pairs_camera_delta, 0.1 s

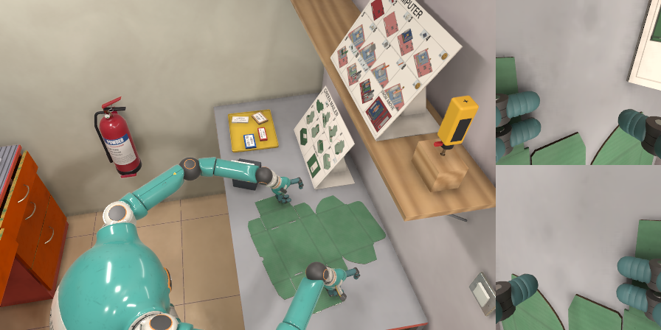R 370 439 1443, 61 36 70, -70 65 28, 59, tips 0 -40 138, 12 37 138, -12 37 138. L 209 126 1747, 62 35 71, 70 -65 -29, 58, tips 0 39 137, 12 -37 139, -12 -36 139. Base. Camera 1404, -5 -68 -73

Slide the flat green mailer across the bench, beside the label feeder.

R: position x=-26 y=+9 z=-5 rotation rx=+0.0 ry=+0.0 rz=-0.1 grip=+2 thumb thumb_x=+0 thumb_y=+0 thumb_z=+0 index index_x=+0 index_y=+2 index_z=+0 middle middle_x=+0 middle_y=+2 middle_z=+0 | L: position x=-13 y=+5 z=-1 grip=+3 thumb thumb_x=+0 thumb_y=+0 thumb_z=+1 index index_x=+0 index_y=-2 index_z=+0 middle middle_x=+0 middle_y=-3 middle_z=+0 | base forward=+0 left=+0 turn_left=+0.0
